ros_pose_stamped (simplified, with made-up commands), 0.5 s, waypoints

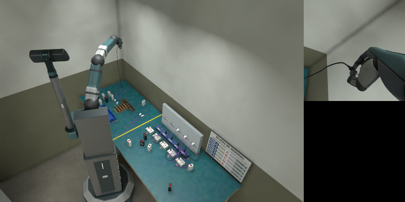R 726 -331 637, 25 -28 -93, 91 -26 32, 1, tips 18 33 107, 19 53 108, 6 45 62. Base. Camera -1281 -153 1617, 74 -18 -65, -23 -97 1
pose: {position: {x: 0.7259, y: -0.3306, z: 0.6375}, orientation: {x: 0.793, y: 0.578, z: 0.018, w: 0.189}}
gripper: {position: 0.0008}
thumb: {thumb_x: 0.0178, thumb_y: 0.0333, thumb_z: 0.1070}
index: {index_x: 0.0189, index_y: 0.0529, index_z: 0.1082}
middle: {middle_x: 0.0063, middle_y: 0.0455, middle_z: 0.0625}
base: {forward: 0.0000, left: 0.0000, turn_left: 0.000}

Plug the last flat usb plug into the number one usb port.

pose: {position: {x: 0.7259, y: -0.3305, z: 0.6376}, orientation: {x: 0.794, y: 0.578, z: 0.018, w: 0.189}}
gripper: {position: 0.0001}
thumb: {thumb_x: 0.0179, thumb_y: 0.0375, thumb_z: 0.1048}
index: {index_x: 0.0217, index_y: 0.0419, index_z: 0.0999}
base: {forward: 0.0001, left: 0.0000, turn_left: 0.000}
